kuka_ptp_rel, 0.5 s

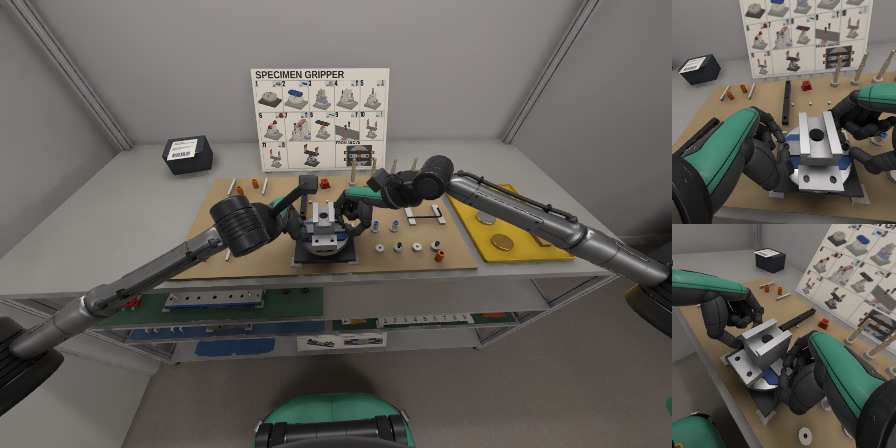R joints 62 51 -63 112 73 -53 34, 476 -41 70, -22 39 -89, 88 48 -1, 2, tips 16 34 106, 18 59 107, 6 43 70, -10 41 62, -21 39 56. L joints 46 41 -55 128 20 -83 96, 477 48 70, 16 -43 -89, -93 -35 0, 2, tips 17 -35 106, 19 -60 107, 6 -43 72, -10 -41 64, -21 -39 58. Torso joints 227. Base. Head -3 40. Camera 146 -4 456, 67 -4 -74, -5 -100 1

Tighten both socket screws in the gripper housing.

R: PTP_REL {A1 0.23, A2 -0.63, A3 0.14, A4 -1.34, A5 2.21, A6 -0.14, A7 -3.31}
R: GRIP(0.2)
R: SET_thumb({thumb_x 0.7, thumb_y 3.3, thumb_z -2.1})
R: SET_index({index_x 0.1, index_y -4.2, index_z -2.2})
R: SET_middle({middle_x 0.0, middle_y -0.1, middle_z -2.3})
R: SET_ring({ring_x 0.0, ring_y 0.0, ring_z -1.1})
R: SET_little({little_x -0.3, little_y -0.1, little_z -1.1})
L: PTP_REL {A1 0.01, A2 -0.67, A3 -0.05, A4 -0.24, A5 -0.93, A6 -1.25, A7 1.27}
L: GRIP(0.0)
L: SET_thumb({thumb_x -0.3, thumb_y 2.0, thumb_z 0.2})
L: SET_index({index_x 0.0, index_y 3.6, index_z 0.3})
